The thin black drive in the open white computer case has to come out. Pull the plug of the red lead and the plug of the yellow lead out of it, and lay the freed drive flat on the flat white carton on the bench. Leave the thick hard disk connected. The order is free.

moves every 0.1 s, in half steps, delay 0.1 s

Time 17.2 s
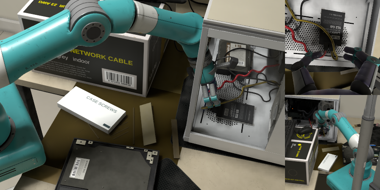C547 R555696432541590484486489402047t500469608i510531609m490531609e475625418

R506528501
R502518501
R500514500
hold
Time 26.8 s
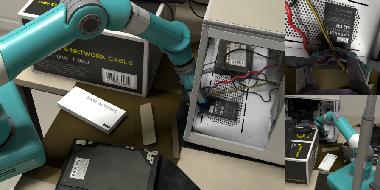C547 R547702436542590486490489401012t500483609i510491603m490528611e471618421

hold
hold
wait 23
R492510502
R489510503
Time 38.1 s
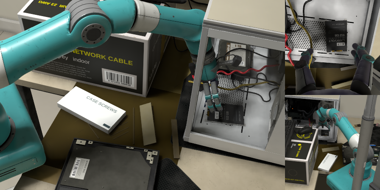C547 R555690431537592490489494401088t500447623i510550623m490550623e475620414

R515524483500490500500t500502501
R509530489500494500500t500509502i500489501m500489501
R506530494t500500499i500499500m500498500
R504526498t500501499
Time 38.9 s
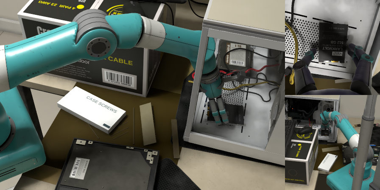C547 R558700427538592493496495400077t500453622i510545623m490545623e477626413

R500514500
R500516500m500501500
hold
hold
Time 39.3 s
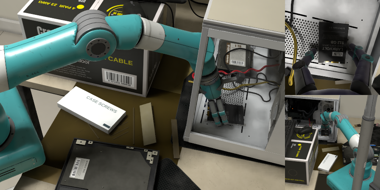C547 R558700427539592494496496400077t500454622i510545623m490545623e477626413

Rt500505500i500495500m500495500
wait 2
Ri500495500m500494500
Rt500505501i500495500
Rt500501501i500495500m500498501
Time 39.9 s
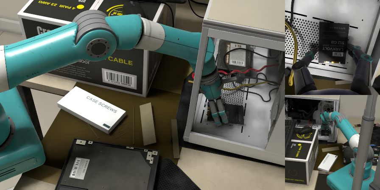C547 R558700427539592494496496400074t500454622i510540623m490546623e477626413

Ri500495500
Ri500495500
Ri500495500
Ri500495500
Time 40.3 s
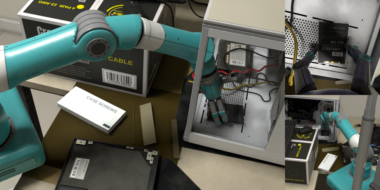C547 R558700427539592494496495400070t500454622i510534623m490544623e477626413

Ri500499500
Rt500507500i500497499m500495500
Rt500512500i500494499m500492500
Rt500516500i500491499m500488501
Rm500488501
Rt500516500i500490499
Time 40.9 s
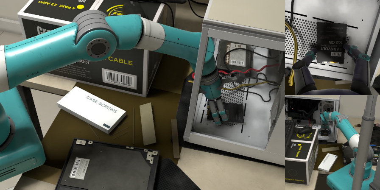C547 R558700427539592494496495400066t500456622i510532623m490543623e477626413

Ri500488498m500489500
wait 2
Rt500521498i500482497m500488500
Rt500523497i500480496m500487500
Rt500524497i500479496m500486500
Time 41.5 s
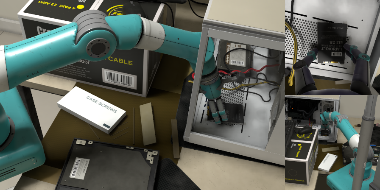C547 R558700427539592494496495400063t500459622i510533623m490538623e477626413

Ri500477495
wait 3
R500506500t500520498i500482497m500489500
R500498500t500518499i500483497m500490500
R501492498t500517499m500492500
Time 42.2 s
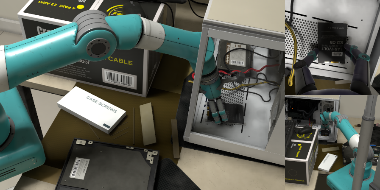C547 R558700427538592493496495400061t500460622i510534624m490538623e477626413

R501488498t500513500m500494500
R498494499t500512499i500487498m500491499
R500496500t500508499i500495500m500490499
hold
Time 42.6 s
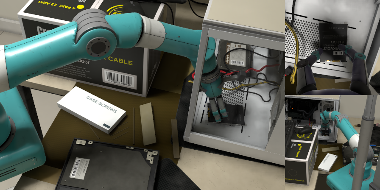C547 R558698427538592494496495400042t500470622i510519621m490535623e477625413

hold
R498498499499498502500m500490499
R497496498500496504500t500502500i500507502m500495500
R498496496500494507500t500491500i500520502m500504500
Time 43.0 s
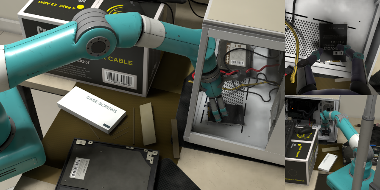C547 R558698427537593493497494400041t500470622i510517622m490535623e477625412

R499496497500494507500t500483500i500528501m500511500
R498498499501496505500t500483500i500524500m500512500
hold
hold
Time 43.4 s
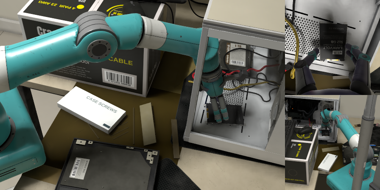C547 R558697427534594495500495400070t500457622i510540624m490543624e478626412

hold
R498506499500498500500
R497510498500496500500
R497512498500496500500
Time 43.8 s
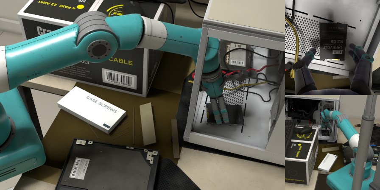C547 R557698426534594496502495400079t500452622i510546623m490547623e478626411

R498512499
R498514499
R498512499
hold
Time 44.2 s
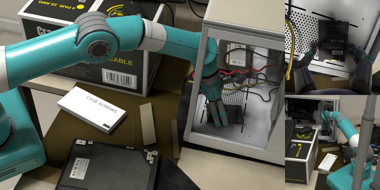C547 R557700426534594496503495400080t500452622i510546623m490547623e478626411

R500508500
Rt500501500
hold
Rt500506500i500496500m500496500
Ri500495500
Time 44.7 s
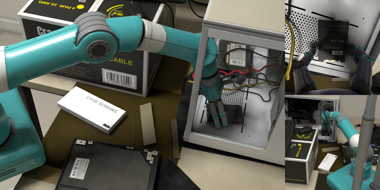C547 R557700426534594497503496400080t500452622i510546623m490547623e478626411

Rm500495500
Ri500495500m500495500
Ri500497500m500495500
Rt500505501m500495500
Rt500507501i500495500m500494501
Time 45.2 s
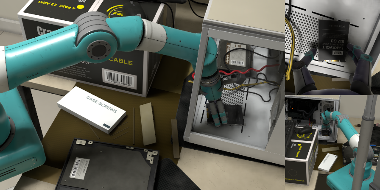C547 R557700426534594497503496400073t500453622i510540623m490543623e478626411

Rt500521500i500485499m500484500
Rt500534495i500476496m500475497
Rt500533494m500475497
Rt500525496i500482497m500482498
Rt500516498i500488498m500488499
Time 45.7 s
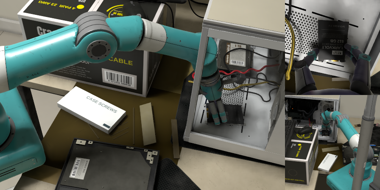C547 R557700426534594497503496400061t500461622i510534623m490537623e478626411

Rt500507500i500498500m500492500
Rt500497500i500512502m500497500
Rt500495501i500513502m500499501
R498510499
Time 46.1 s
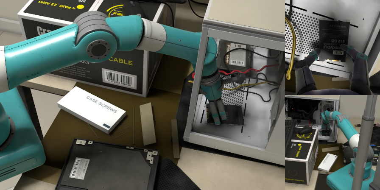C547 R557700426534594497503495400058t500461622i510529623m490540623e478626411

R497510505500504500500
R495508509500510500500
R493508512499514502500m500497500
R493508512499516502500
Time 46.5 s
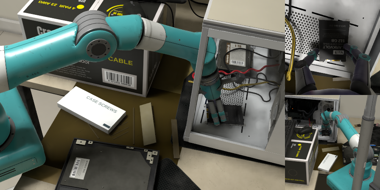C547 R557700427534594495499495400062t500460622i510533623m490542624e477626413

R493510512500514500500
R493510512500512500500
R495508509499508502500
hold
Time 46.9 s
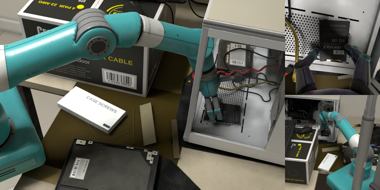C547 R555700429534594492490495401063t500461622i510534623m490542623e477626414

hold
R499510502
hold
R496508502
R493508500
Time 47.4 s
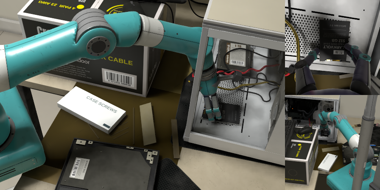C547 R555700429534594491489495401063t500461622i510534623m490542623e477626415

hold
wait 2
Rt500506500i500508500m500492500
Rt500509499i500509500m500491500
Rt500511499
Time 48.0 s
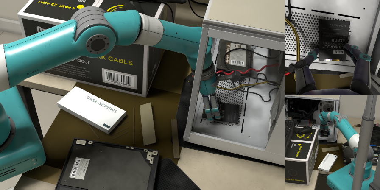C547 R555700429534594491489495401063t500460622i510535623m490541623e476625415

R498508499t500512499i500509499
Rt500512499i500506500
hold
hold
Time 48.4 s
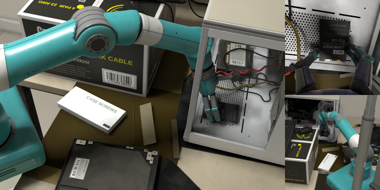C547 R554700430534594492489495401067t500462622i510547623m490541623e476625415

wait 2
R499512497t500511499i500499500
R499516497
hold
Rt500508499
R499510497
R499504497
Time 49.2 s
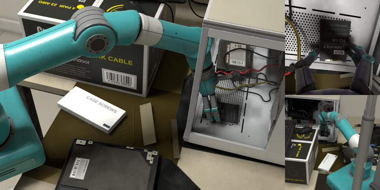C547 R554700430534594492489495401067t500463622i510547623m490542623e476625415

R499498497
R497492498
R490492501
R484494504
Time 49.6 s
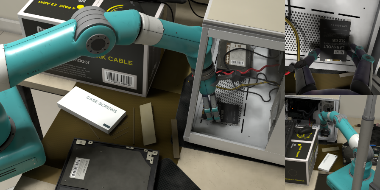C547 R554699430533594491489495401063t500465621i510547623m490540623e476624415

R481500505m500495500
R478502506t500504500
R480506507t500502500
R485510505
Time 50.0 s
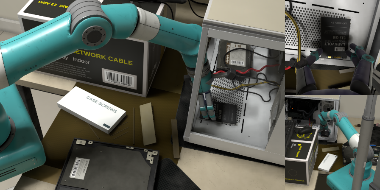C547 R550698430534594491489495401058t500470621i510547623m490538623e474619415

R491516504
R495522501
hold
hold
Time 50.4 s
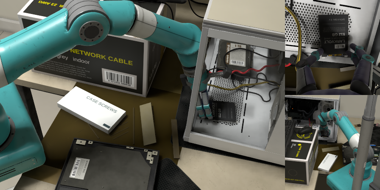C547 R549699431535593492489495401057t500471620i510547623m490540623e473618416

R496508500m500496500
R497496498500500504500m500498500
R508490495500496507500t500499500i500501500m500501500
R517488491500490512500t500498500i500503500m500503500
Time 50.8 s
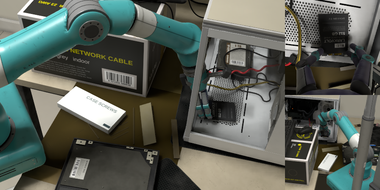C547 R548698431533594492489495401057t500471621i510547623m490539623e473618415

R522490490501486514500t500489500i500507500m500508500
R521494492504484514500t500484501i500507500m500508500
R515498495t500485501i500503500m500505500
R505498499501496503500i500498500
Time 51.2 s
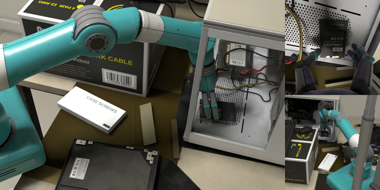C547 R552696429524597496499496400075t500460621i510553623m490546623e477627413

Ri500495500
R500500500i500494500
Ri500495500
hold
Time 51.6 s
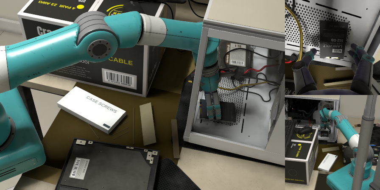C547 R553696429524597496500496400078t500454622i510547623m490546623e477627413

R500502500
R496508500
R493514500
R493516500
R497516501
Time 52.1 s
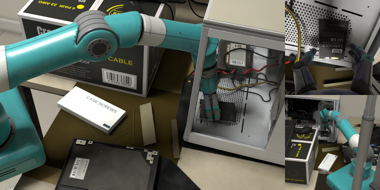C547 R552698429524597496500496400078t500454622i510546623m490546623e477626413

R500514500
R500512500
R500508500
Rt500499501
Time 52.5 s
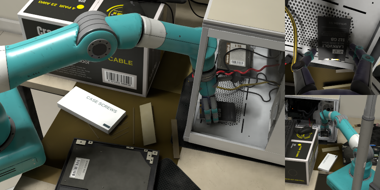C547 R552700429524597496500496400078t500454622i510546623m490546623e477627413

hold
hold
Rt500499500i500502500m500491501
Rt500510501
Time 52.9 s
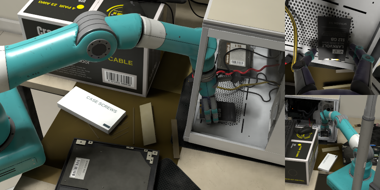C547 R552700429524597497500497400078t500454622i510546623m490546623e477627413

Rt500511501m500491501
Rm500491500
R499508497m500491500
Rm500491500
